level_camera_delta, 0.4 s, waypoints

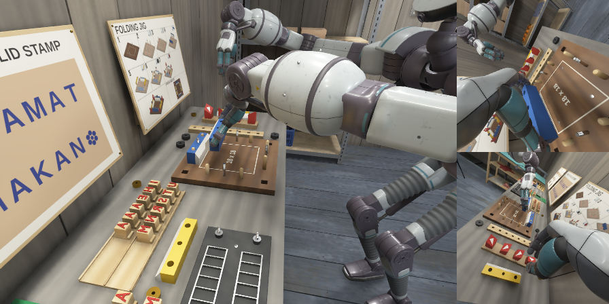R -2 268 1171, 0 100 -1, -35 -1 -94, 19, tips 21 38 153, 34 78 155, 9 78 154. L -21 349 741, -50 86 10, -19 0 -98, 119, tips 23 25 145, 30 -141 147, 6 -140 149. Camera 479, 1 50 87, 100 -1 0

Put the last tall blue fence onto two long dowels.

R500500500500500500501t500501500m500501500 L601497502500501499500t497494502i499516506m500508502
